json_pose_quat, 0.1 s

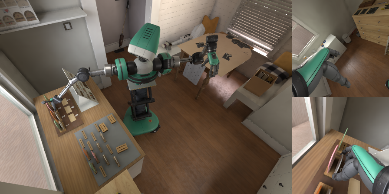R -15 -891 75, 12 -32 -94, -94 -34 0, 50, tips 15 3 124, 15 90 125, 6 45 67, -10 41 59, -22 40 54. L 343 392 591, 0 0 -100, -100 0 0, 96, tips 15 12 123, 21 -106 124, 4 -106 125, -13 -107 122, -28 -104 102. Base. Camera 955 -321 1268, -57 23 -79, 29 95 6
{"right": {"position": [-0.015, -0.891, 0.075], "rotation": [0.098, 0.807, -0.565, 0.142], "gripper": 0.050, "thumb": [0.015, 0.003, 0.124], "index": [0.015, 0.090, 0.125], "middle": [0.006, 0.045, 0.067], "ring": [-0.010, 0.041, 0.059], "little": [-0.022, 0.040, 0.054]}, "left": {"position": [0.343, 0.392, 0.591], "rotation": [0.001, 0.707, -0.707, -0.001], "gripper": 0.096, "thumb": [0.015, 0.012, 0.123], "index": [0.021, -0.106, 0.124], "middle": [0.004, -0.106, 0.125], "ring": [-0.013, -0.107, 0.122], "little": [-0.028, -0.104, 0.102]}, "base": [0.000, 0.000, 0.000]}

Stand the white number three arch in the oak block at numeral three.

{"right": {"gripper": 0.054, "thumb": [0.015, -0.001, 0.124], "index": [0.015, 0.094, 0.125], "ring": [-0.010, 0.042, 0.059], "little": [-0.021, 0.040, 0.054]}, "base": [0.000, 0.000, -0.001]}
